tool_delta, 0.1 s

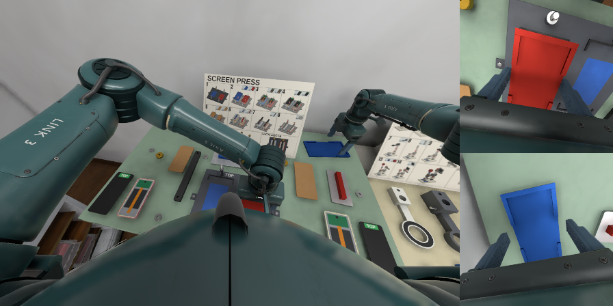R 461 482 461, 0 100 0, 1 0 -100, 97. L 76 454 177, 0 100 0, -98 0 20, 84. Base. Head 0 50. Camera 529, 0 77 64, 100 0 0

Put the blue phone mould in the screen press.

R501499502500500503500 L500500499500500500496 B500500500 E499500
